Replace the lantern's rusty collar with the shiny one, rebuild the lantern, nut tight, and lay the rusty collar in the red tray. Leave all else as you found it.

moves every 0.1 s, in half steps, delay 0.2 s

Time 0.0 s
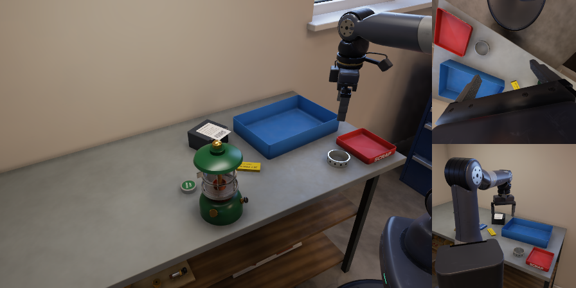C535 R584610447500600500469500405110e628538375

hold
R500496500
R500484500e500484500
R500468500e500466500
R500456500e500456500
R500448500e500458498
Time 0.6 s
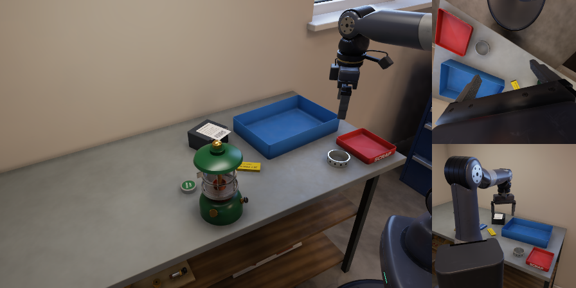C535 R584606447500600500469500405110e628534375

R500448500e500460498
R500458500e500460500
R502460500e500460500
R502460500e500460500
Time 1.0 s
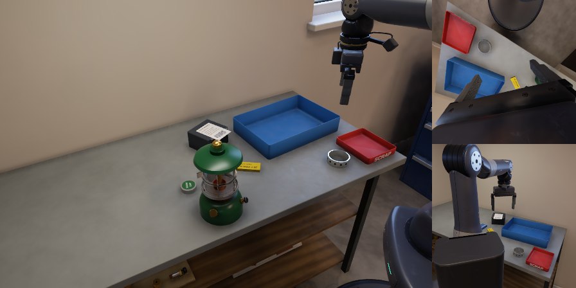C535 R584596447500600500469500405110e628525375

R500460500e500458500
R500462500e500458500
R500462500e500458500
R500466500e500458502
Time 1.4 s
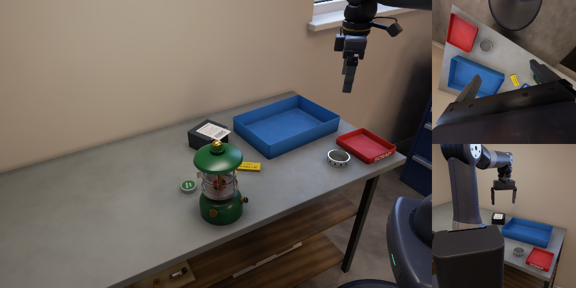C535 R584587447500600500469500405110e628516375

R500480500e498468502
hold
hold
hold
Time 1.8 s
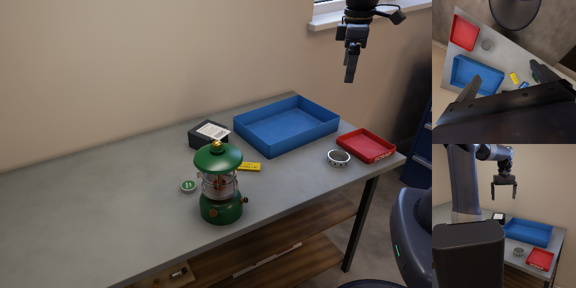C535 R584582447500600500469500405110e628509375

hold
hold
R486502496500502500460
R466506489500504500460
R440512481500506500460
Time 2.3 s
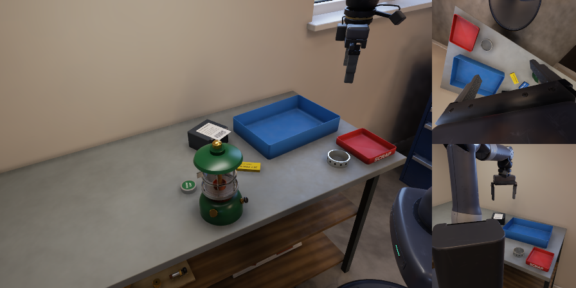C535 R584583447500600500468500405110e627510375

R421516476500508500460
R409518472500508500460
R405518470500508502464
R405518468500510502500
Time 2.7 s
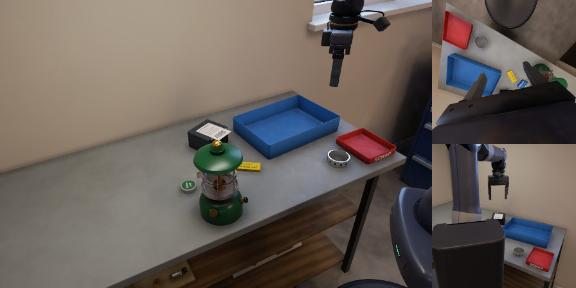C535 R570585442501600500464501407074e623510379

R405518468500510502500
R407518470498510500500
R405518470498510500500
R407518472500508502500
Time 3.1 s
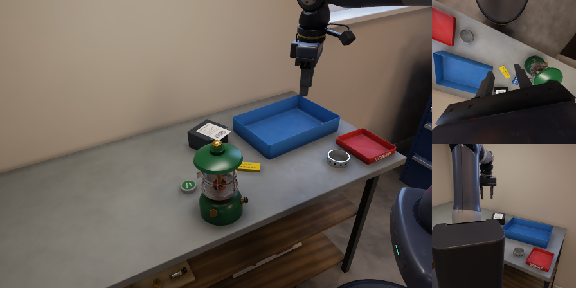C535 R549590435501600500457501410042e612512384

R407518470500508502500
R407518470500510502500
R407518470500510502500
R409518470500508502500
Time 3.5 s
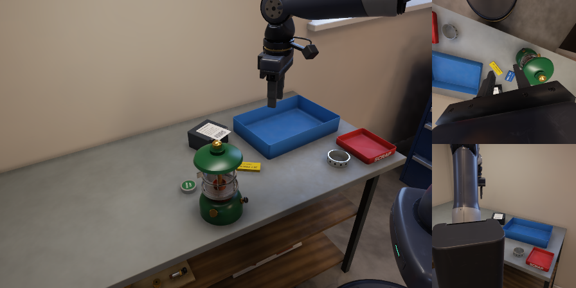C535 R526595428501600500450500413042e599517388

R407518470500508500500
R411516472500510500500
R415516474500510502500
R433512478
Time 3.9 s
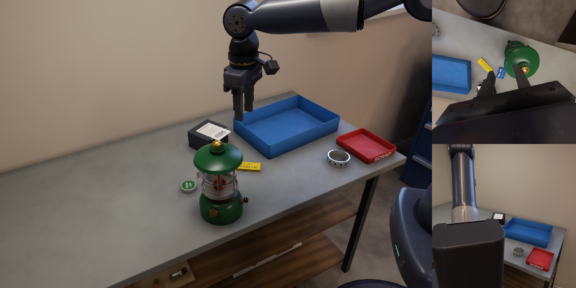C535 R508598422501600500445501416042e583525390

R458508485498504502500
R484502494
hold
hold
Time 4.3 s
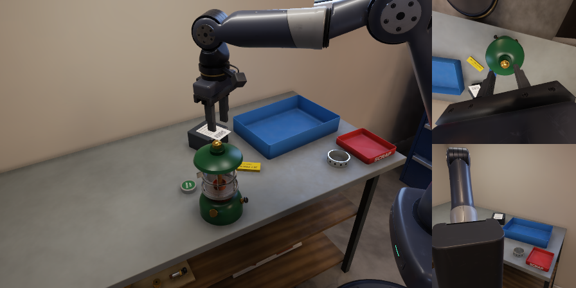C535 R495601417500600500441500419042e575531390

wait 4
R502498500
hold
R504498502
R506498502 B501501500
R508498502 B502502500
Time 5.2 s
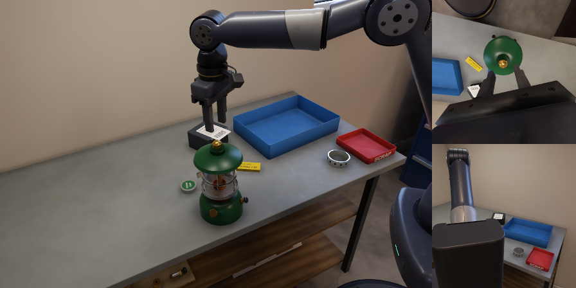C535 R495601417500600500441500419042e575530390

R508498502 B503503500
R510498504 B503503500
R512498506 B504504500
R514500508 B505505500
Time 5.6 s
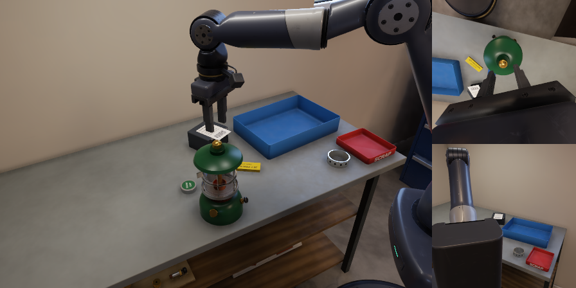C535 R495601417500600500441500419042e575530389

R516498508 B506506500
R516498508 B506506500
R518498508 B506506500
R520498510 B507507500
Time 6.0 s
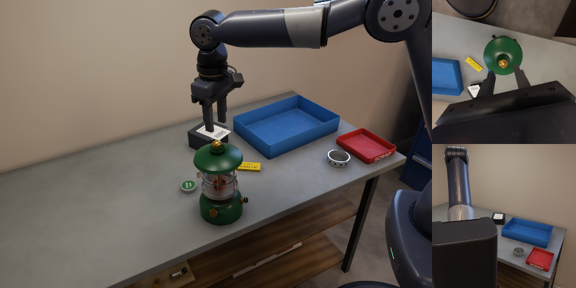C535 R495601417500600500441500419042e574528388

R522498509 B508508500
R524500509 B509509500
R524500511 B509509500
R526498513 B509509500
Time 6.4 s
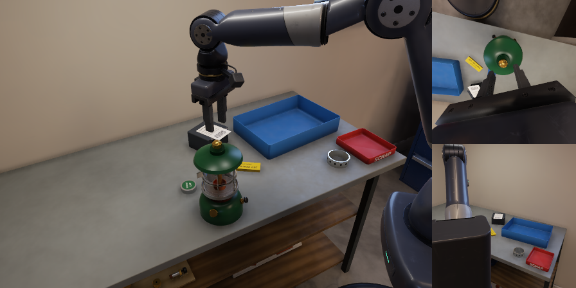C535 R495601417500600499441500419042e573526386

R528498511 B510510500
R528498511 B510511500
R526500513 B511511500
R530498513 B511511500
